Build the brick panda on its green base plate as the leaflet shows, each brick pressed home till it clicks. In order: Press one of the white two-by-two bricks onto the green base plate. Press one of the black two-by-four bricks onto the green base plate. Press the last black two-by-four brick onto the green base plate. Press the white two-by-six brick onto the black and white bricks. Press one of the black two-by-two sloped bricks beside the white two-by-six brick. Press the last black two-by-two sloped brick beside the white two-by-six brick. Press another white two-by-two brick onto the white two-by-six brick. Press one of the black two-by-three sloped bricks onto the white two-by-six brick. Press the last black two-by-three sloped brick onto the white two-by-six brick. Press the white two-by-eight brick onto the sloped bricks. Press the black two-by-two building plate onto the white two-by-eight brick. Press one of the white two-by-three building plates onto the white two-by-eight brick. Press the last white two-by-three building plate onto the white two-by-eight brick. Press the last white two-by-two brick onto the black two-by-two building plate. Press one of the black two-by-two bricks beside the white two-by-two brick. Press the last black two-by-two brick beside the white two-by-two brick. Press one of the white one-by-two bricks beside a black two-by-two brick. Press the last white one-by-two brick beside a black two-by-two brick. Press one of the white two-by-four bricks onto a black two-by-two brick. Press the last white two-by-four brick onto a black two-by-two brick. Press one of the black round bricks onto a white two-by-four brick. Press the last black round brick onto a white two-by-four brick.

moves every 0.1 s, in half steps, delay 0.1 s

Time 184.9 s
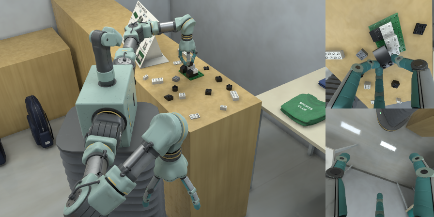C537 R496702419500600500591500541142t500418647i571541647m429541647e443679388 L521752694500600499580501560018t500537646i505495644m495495645e453697677

L495512565502516499500
L496512534
L499506514
hold
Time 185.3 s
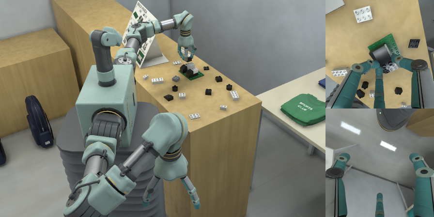C537 R496702419500600500591500541142t500418647i571541647m429541647e443679388 L520754707500600499586500551018t500537646i505495644m495495645e456698677

hold
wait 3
L496496497
L497496495
hold
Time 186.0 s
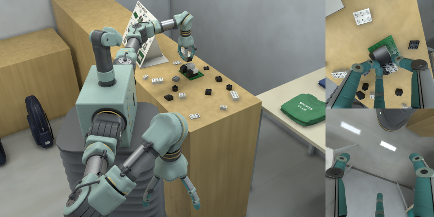C537 R496702419500600500591500541142t500418647i571541647m429541647e443679388 L520754708500600500586500551018t500537646i505495644m495495645e457698677

hold
hold
L496502500500500496500
L495508503501498493500
L495518503501498493500
